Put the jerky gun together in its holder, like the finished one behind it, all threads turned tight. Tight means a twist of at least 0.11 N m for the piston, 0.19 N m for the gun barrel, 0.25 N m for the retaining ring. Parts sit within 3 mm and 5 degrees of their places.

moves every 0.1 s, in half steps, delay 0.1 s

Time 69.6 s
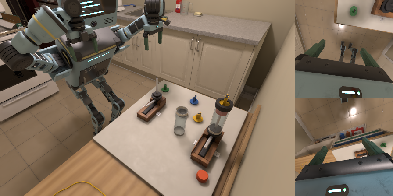C539 R420583440501600499566500575110e360565407 L503592488500600500434500425110e504567559

hold
R500494500 L500494500e505506494
R498482501e501486502 L498480501e513514488
R499466502e497470505 L498466501e512504484
R499454502e498458507 L498454501e501480489
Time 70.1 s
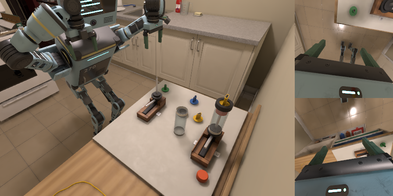C539 R419580440501600499566500575110e360564407 L503589488500600500434500425110e505568558

R498448501499500498500e498454509 L498448501499500498500e494460495
R500450500e496454507 L500450500e492456500
R500456500e496454507 L500456500e492456500
R502460499e498458507 L502458499e492458500
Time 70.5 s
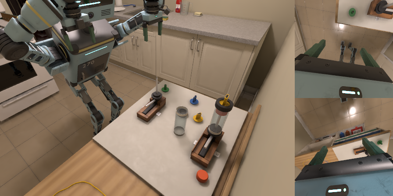C539 R419570440501600499566500575110e359554409 L503580489501600499434500425110e504562556

R502460499e498460507 L502460499e494460500
R499460498e498460507 L500462500e494462500
R499462498e497462505 L500464500e494462500
R502472499501500502500e499466502 L501472498501500502500e496466501
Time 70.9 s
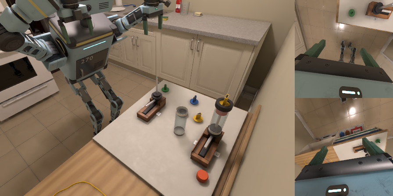C539 R419560440501600499566500575110e358545410 L503570489501600499434500425110e503553556

R502488499e498478499 Le501478502
R502500499 L502500499
hold
hold
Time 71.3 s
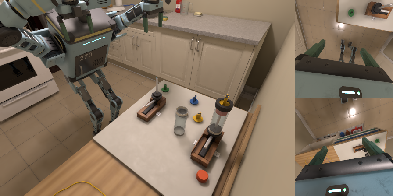C539 R420558440500600499566500575110e358540410 L503568488500600500434500425110e503548557

hold
R500498500
B503498504
B510493512
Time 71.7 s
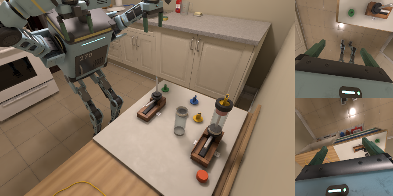C539 R420558440500600499566500575110e358540410 L503567488500600500434500425110e502548557

B520487522
B529481532
B537477540
L503502495 B543473548
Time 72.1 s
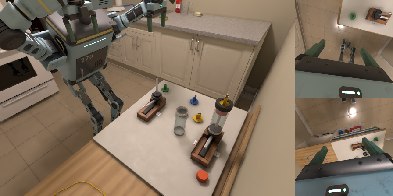C539 R430558433501600499560500580110e368540401 L510567488500600499440500420110e504548556

B548470553
B551468558
B553468560
B554467560
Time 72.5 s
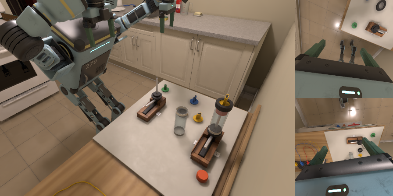C539 R454558420501600499547500588110e397540379 L524567486500600500454500411110e507548553

B553468559
B550470556
B546472551
B540475545
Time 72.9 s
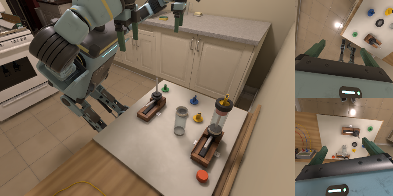C539 R482558410501600500531500595110e433540360 L540568488500600500470500405110e511548551

B533479537
B525484528
B516489518
B507495509
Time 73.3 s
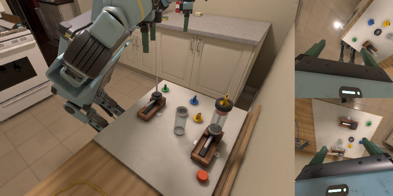C539 R500558407501600500521500598110e459540351 L549568490500600500480500402110e514548549

hold
hold
hold
hold
